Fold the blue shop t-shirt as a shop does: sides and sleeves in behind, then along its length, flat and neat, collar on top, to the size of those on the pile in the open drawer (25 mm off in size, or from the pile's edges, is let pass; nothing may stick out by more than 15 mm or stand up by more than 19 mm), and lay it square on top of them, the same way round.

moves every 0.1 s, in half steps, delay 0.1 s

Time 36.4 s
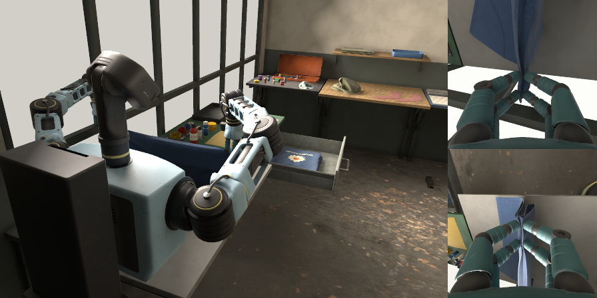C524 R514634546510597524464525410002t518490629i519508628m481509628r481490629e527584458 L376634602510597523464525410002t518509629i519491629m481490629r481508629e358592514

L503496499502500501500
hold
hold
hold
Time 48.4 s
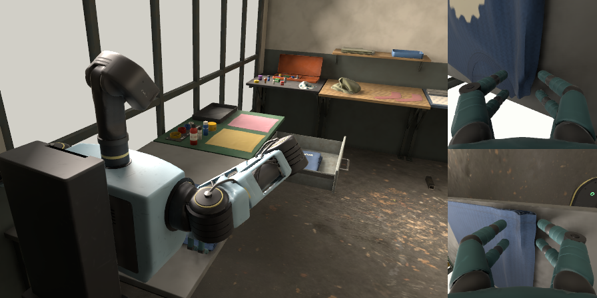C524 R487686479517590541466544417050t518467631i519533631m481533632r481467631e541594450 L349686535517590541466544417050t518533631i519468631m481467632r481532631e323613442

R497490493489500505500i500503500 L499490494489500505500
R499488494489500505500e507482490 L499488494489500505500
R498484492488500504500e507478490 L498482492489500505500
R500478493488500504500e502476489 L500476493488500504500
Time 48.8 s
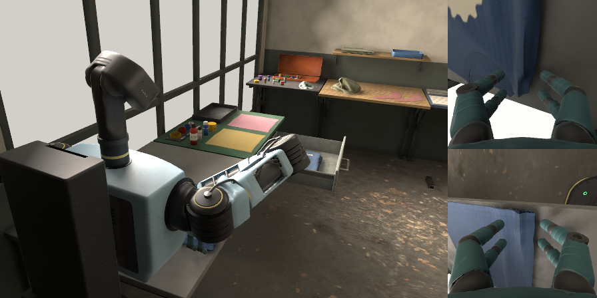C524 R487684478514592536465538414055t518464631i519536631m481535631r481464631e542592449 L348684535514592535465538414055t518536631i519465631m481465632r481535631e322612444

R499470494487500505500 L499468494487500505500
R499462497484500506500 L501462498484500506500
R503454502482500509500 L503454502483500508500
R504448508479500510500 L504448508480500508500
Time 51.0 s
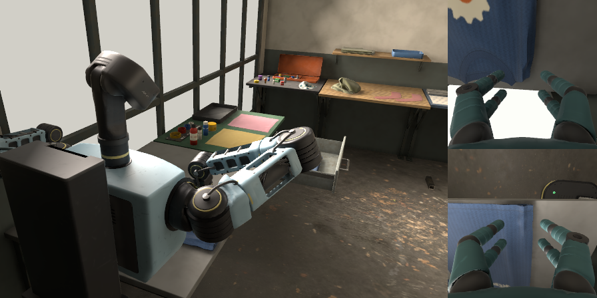C524 R487671479504600509462509408055t518464631i519536631m481535631r481464631e547585441 L348671535503600508463509408055t518536631i519464631m481465632r481536631e321608458

R492536473493500503500e497516512 L487536472493502503500
R492540476493500503500 L490538476493502503500
R495542479493500503500 L492540480495500504500
R496542485493500503500 L494540484495500504500
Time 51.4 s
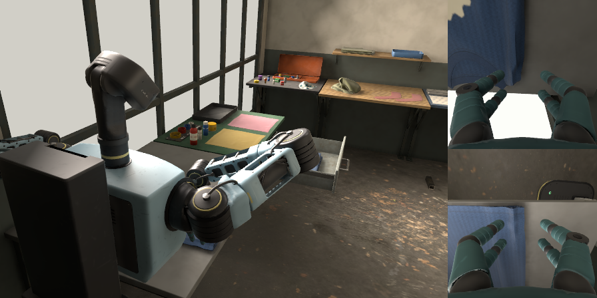C524 R486677475503600505462506407055t518464631i519536631m481535631r481464631e546588443 L346677531502600505462505408055t518536631i519464631m481465632r481536631e321607457

R496540488 L496540488495500504500
R498540492494500501500 L497538491493500503500
R500536493496500502500 L497536493493500503500
R501534496496500502500 L499532494
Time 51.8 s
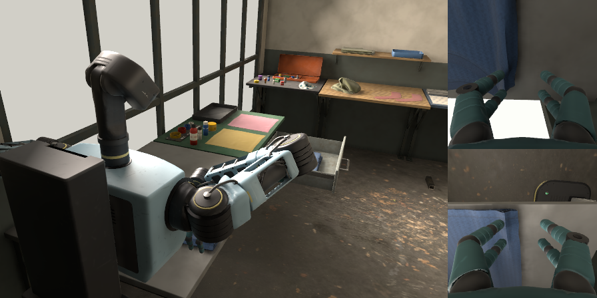C524 R485683473502600502462502407055t518464631i519536631m481535631r481464631e545592445 L345683530501600502462502407055t518536631i519464631m481465632r481536631e321607459

R501528496 L499526497
R501524498 L499522497499500502500
R501516498 L501514498
R501508498
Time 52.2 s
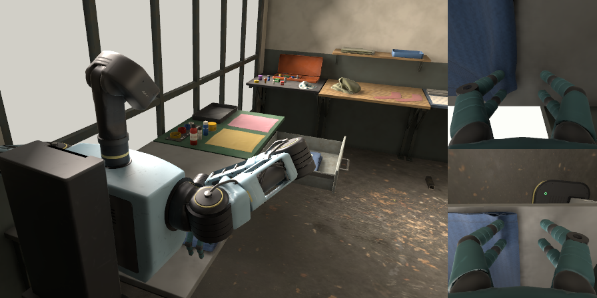C524 R485688473501600500462501407055t518464631i519536631m481535631r481464631e545595446 L345688529500600500462500407055t518536631i519464631m481465632r481536631e322607462

hold
hold
hold
L499500497
R501502498 L499502497
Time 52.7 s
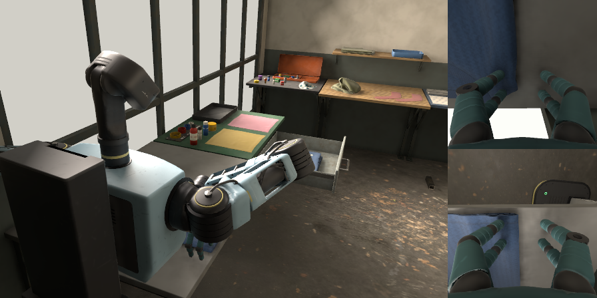C524 R485688473501600501462501407055t518464631i519536631m481535631r481464631e545595446 L345688529500600500462500408055t518536631i519464631m481465632r481536631e322607462

R501504498 L501504498
R499506497 L501504498
R499508497 L501506498
L499506497
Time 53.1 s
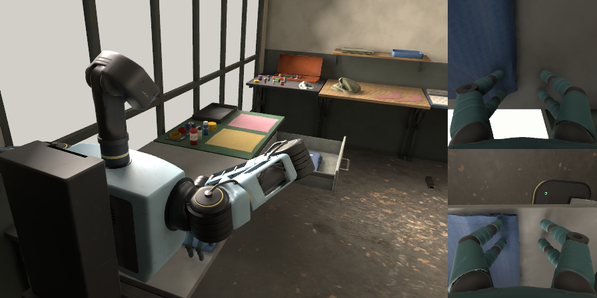C524 R485689473501600501462501407055t518464631i519536631m481535631r481464631e545595447 L345689529500600500462500408055t518536631i519464631m481465632r481536631e322607462

R501506498 L499506497
R501506498 L499506497i500499500m500499500
Lm500499499
L501504498
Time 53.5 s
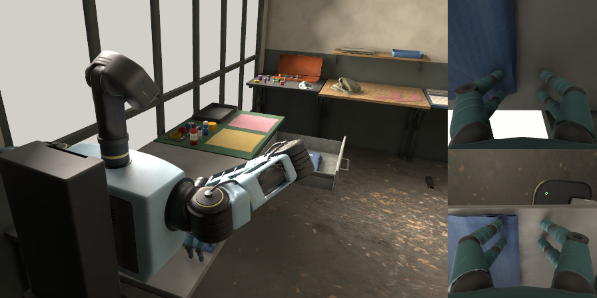C524 R485690473501600501462501407055t518464631i519536631m481535631r481464631e545596447 L345690529500600500462500408056t518536631i519464631m481464631r481536631e322607462

R501502498
Lm500499500
hold
Rr500499500 Li500499501
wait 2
R501494498 L501494498i500500501
R501486498t500501500i500499500m500499499r500501500 L501486498t500499500i500501501m500501501r500499500
R500476500t500504500i500493500m500493499r500507500 L502476501t500496499i500506500m500506500r500493499
R502468501499500502500t500509499i500487498m500487498r500513498 L503466502t500498500i500502500m500503500r500498500
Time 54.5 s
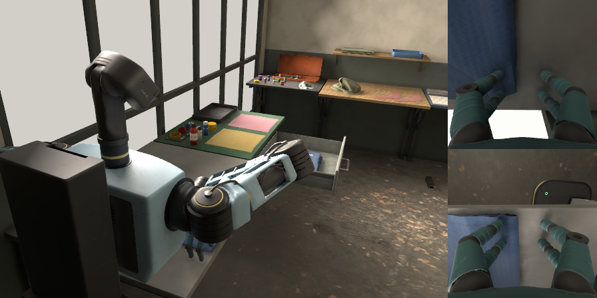C524 R485689473501600501462501407054t518465631i519535631m481535631r481465631e545595446 L345689530500600500462500407054t518535631i519465631m481464631r481535631e322607462

R502460504t500514497i500479495m500479495r500521495 L507460504t500495499i500508499m500507499r500493499
R503458509t500501500i500499500m500500501r500500501 L509456508t500499500i500501500m500501500r500499500
R505456513499500502500t500495502i500508502m500509502r500492502 L510456514
R507456519t500494501i500510502m500510502r500490502 L512456518t500499500i500501500m500501500r500499500
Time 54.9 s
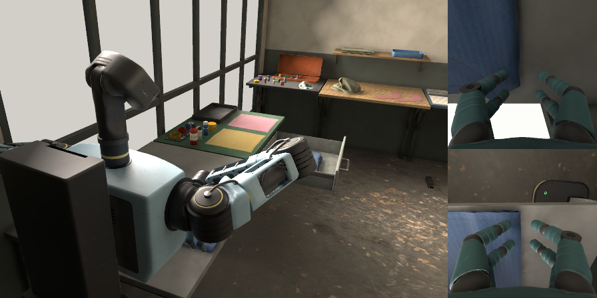C524 R485683474500600500462500407034t518473630i519523629m481523630r481477630e546592444 L346683531500600500462500408045t518531631i519470631m481469631r481530631e322606462

R510456521t500498501i500505501 L513456521t500499500i500499500m500501500r500500501
R510458524t500501500i500501500r500499500 L516456523i500501500r500499500
R511460527t500501500 L518460524t500499500
R511464527 L516462526
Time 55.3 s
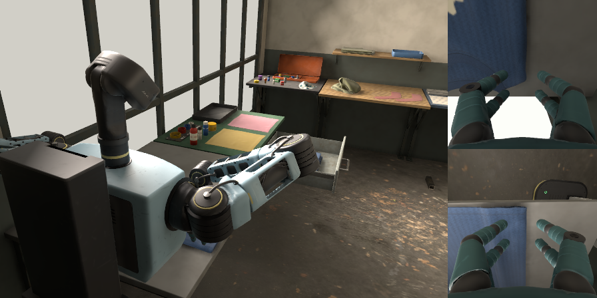C524 R487676478500600500462500407044t518470631i519530631m481530631r481470631e547589442 L348676534500600500462500407045t518531631i519470631m481470631r481530631e322606465

R509470526 L518468524
R509474523 L514472522r500501500
R506482516499500502500 L510482514
L506490506500500500500
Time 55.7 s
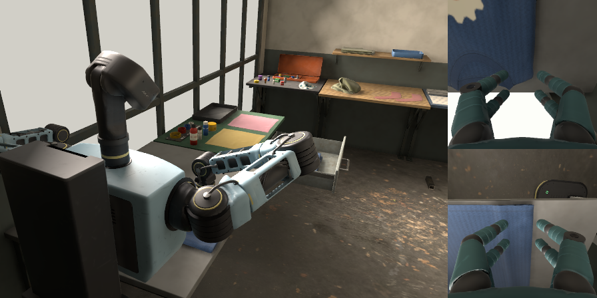C524 R488671482500600500462500407044t518470631i519530631m481530631r481470631e547588442 L350671538500600500462499407044t518530631i519470631m481470631r481530631e323606468

hold
hold
hold
B501500500
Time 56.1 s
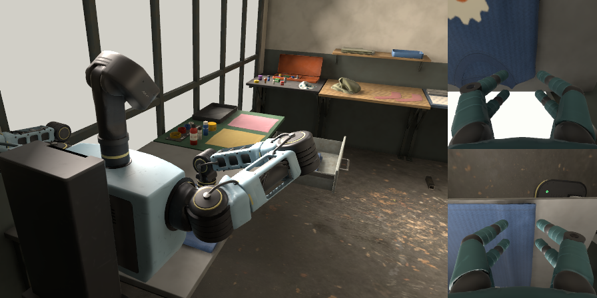C524 R488671483499600499462499407044t518470631i519530631m481530631r481470631e547588442 L351671539500600499462499408044t518530631i519470631m481470631r481530631e323606469

B508501500
L501498498 B522502500
B535503499
B543504499
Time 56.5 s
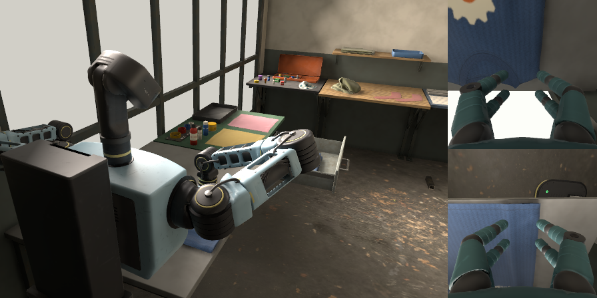C524 R491670490499600500462499407044t518470631i519530631m481530631r481470631e550588449 L354670546500600500462500408044t518530631i519470631m481470631r481530631e326606476

B543504499
B535503499
R498498492501500498500 B520501500
hold
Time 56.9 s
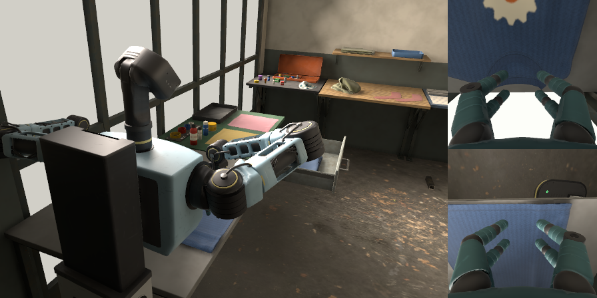C524 R498671505499600499462498408044t518470631i519530631m481530631r481470631e556588463 L360671562499600499462499408044t518530631i519470631m481470631r481530631e332606490

hold
hold
hold
R504502505
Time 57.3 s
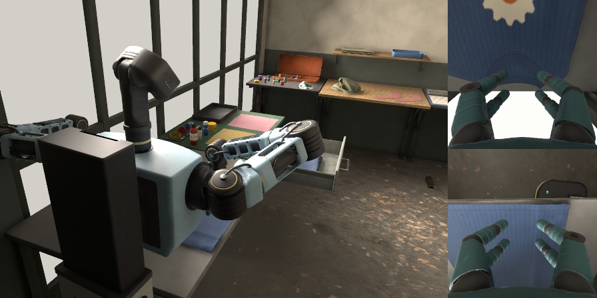C524 R497671504500600499462499407044t518470631i519530631m481530631r481470631e555588463 L360671560500600500462500408044t518530631i519470631m481470631r481530631e331606490

hold
hold
hold
hold
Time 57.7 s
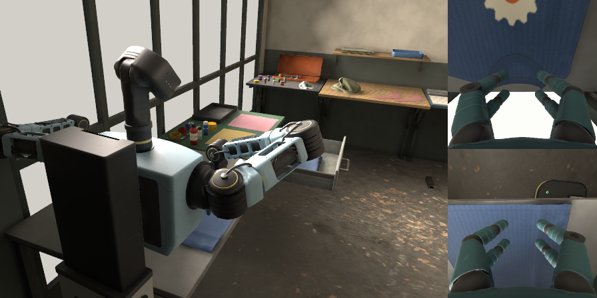C524 R497671504500600499462499407044t518470631i519530631m481530631r481470631e556588463 L360671560500600500462499408044t518530631i519470631m481470631r481530631e331606490

hold
R509500516 L509498516
R514498533t500499500i500501500 L515496532t500501500i500499500m500499500
R520498549 L520496549
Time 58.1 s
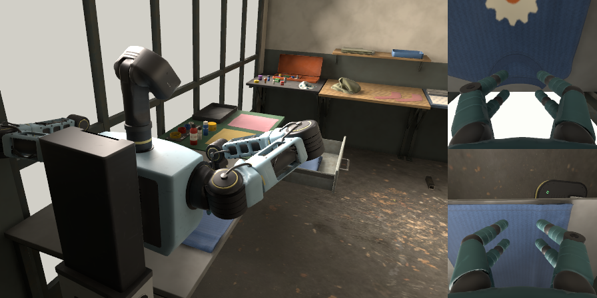C524 R498671506500600499462499407044t518470631i519530631m481530631r481470631e555588463 L361671562500600499462499408044t518530631i519470631m481470631r481530631e332606492

R525500560m500501500r500499500 L525498560r500501500
R527502564 L527500564
R527502567t500499500i500501500 L528502565i500499500
R527504567 L528504565
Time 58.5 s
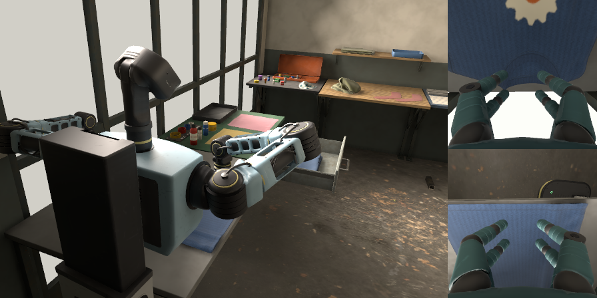C524 R502671516499600499462499407045t518469631i519531631m481531631r481469631e554590466 L365671572500600499462499408045t518531631i519469631m481469631r481531631e335606502

R528508565t500499500i500501500m500501500r500499500 L527508567t500501500i500499500m500499500r500501500
R525512563 L525510563i500499500
R525516560503500499500t500499500i500501500m500501500r500499500 L523514559t500501500i500498500m500498500r500502500
R522520553m500501500 L523518552
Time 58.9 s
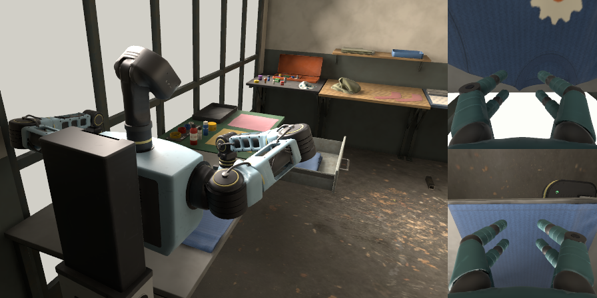C524 R506673527500600499462498407047t518468631i519531631m481531631r481469631e551593470 L368673583500600499462499408047t518532631i519469631m481468631r481532631e341607512

R521522548t500499500i500502500m500502500r500499500 L522520546t500501500
R516526540t500499500i500501500 L518524538
R515526534t500499500i500501500r500498500 L515526534t500502500i500499500m500499500r500501500
R513530528t500499500i500501500 L513528528
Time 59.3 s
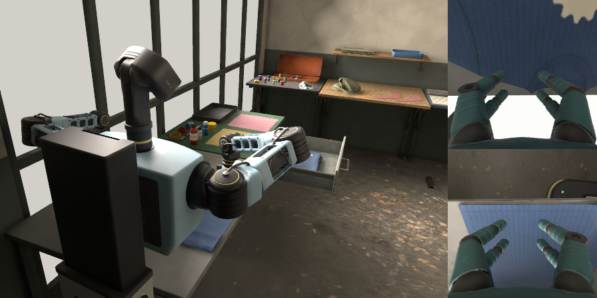C524 R509677534500600499462499407049t518467631i519532631m481533631r481468631e548597473 L371676590500600499462499408049t518533631i519467631m481467631r481533631e345608519

R512530522t500499500m500501500 L512530522503498499500i500499500m500499500r500501500
R509532516i500501500 L509530516i500499500
R507532512 L505530511
R504530508 L504530508
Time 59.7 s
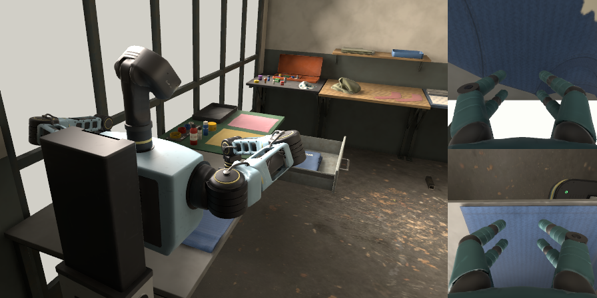C524 R510682537500600499462499407050t518467631i519533631m481533631r481467631e547600475 L373682593500600500462500407051t518534631i519467631m481467631r481533631e348609522

R504530505 L504528505
R503528502 L503528502
R502526501 L502524501
R501522498 L500522500
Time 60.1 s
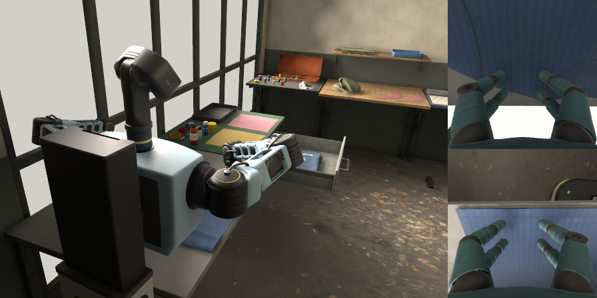C524 R511686538500600499462499407050t518467631i519533631m481533631r481467631e546603476 L373686594500600500463500407051t518534631i519467631m481467631r481533631e350610524

R501518498 L501518498
R501512498 L501512498
hold
hold
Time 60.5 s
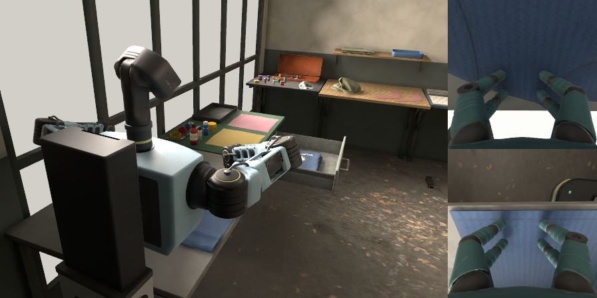C524 R511689539500600500462499407050t518467631i519533631m481533631r481467631e545604476 L373689594500600500463500407051t518534631i519467631m481467631r481533631e351611524

hold
R499500497
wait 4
R502502497 L499500497
L499504497
R502504497
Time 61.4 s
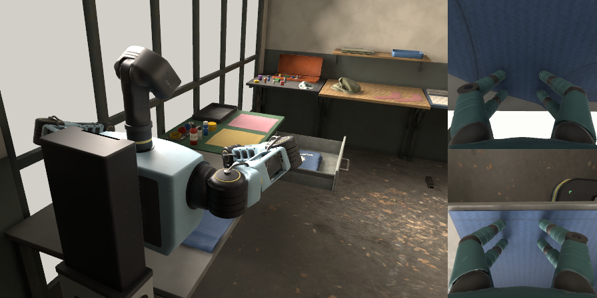C524 R511689539500600500462500407050t518467631i519533631m481533631r481467631e545605476 L373689594500600500463500407051t518534631i519467631m481467631r481533631e351611524

R501504498 L502506497
R499504497
R499504497 L501506498
R499506497 L501506498
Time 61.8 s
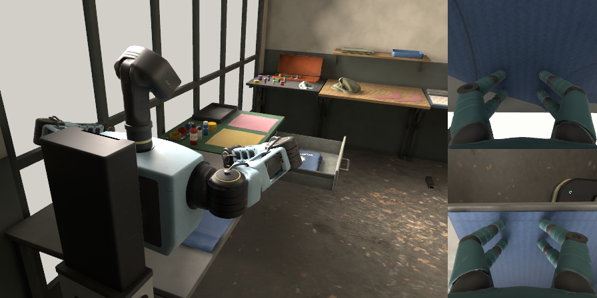C524 R511690538500600500462500407050t518467631i519533631m481533631r481467631e545605477 L373690594500600500463500407051t518534631i519466631m481467631r481533631e351611525

hold
L499504497t500500501r500501501
Ri500501500 Lm500499501
hold
